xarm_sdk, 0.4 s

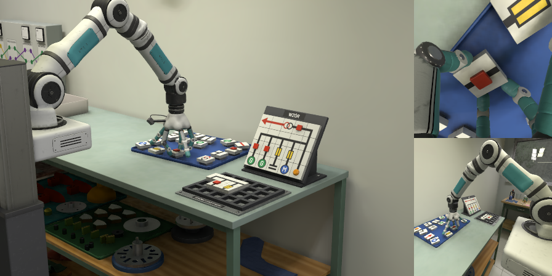R 635 24 889, 0 0 -100, 100 -9 0, 50, tips 0 -33 146, 114 -37 128, 19 27 147, -19 27 146, -115 -37 127. Base. Camera -882 -1652 1574, 68 68 -27, 70 -71 -1
arm.set_servo_cartesian([635.5, 24.5, 889.2, -180.0, 0.0, 85.0])
arm.set_gripper_position(267)
arm.move_thumb(0.0, -33.3, 146.0)
arm.move_index(113.6, -36.6, 128.3)
arm.move_middle(19.1, 26.6, 146.6)
arm.move_ring(-18.9, 26.6, 145.9)
arm.move_little(-114.5, -37.5, 127.3)
base.move(0.0, 0.0, 0.0)

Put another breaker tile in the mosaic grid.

arm.set_servo_cartesian([624.0, 3.0, 947.8, -180.1, 0.1, 81.4])
arm.set_gripper_position(187)
arm.move_thumb(0.0, -26.0, 143.7)
arm.move_index(116.9, -37.6, 124.1)
arm.move_middle(16.4, 21.7, 144.8)
arm.move_ring(-16.5, 21.8, 144.6)
arm.move_little(-118.6, -38.9, 122.3)
base.move(0.2, -0.2, 0.0)
